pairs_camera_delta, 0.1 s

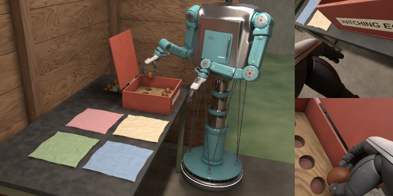R 16 -166 2073, -1 92 39, -99 5 -14, 37, tips 15 20 124, 21 71 125, 4 73 125. L 305 1 1930, 6 89 46, 67 -38 64, 96, tips 15 12 123, 21 -106 124, 4 -106 125. Base. Camera 1618, 1 -92 -39

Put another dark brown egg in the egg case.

R: position x=-5 y=+24 z=+8 rotation rx=-0.3 ry=+0.8 rz=+0.4 grip=-15 thumb thumb_x=+0 thumb_y=+9 thumb_z=-1 index index_x=+0 index_y=-5 index_z=-1 middle middle_x=+0 middle_y=-4 middle_z=-1 | L: position x=+0 y=+0 z=+0 | base forward=+0 left=+0 turn_left=+0.0
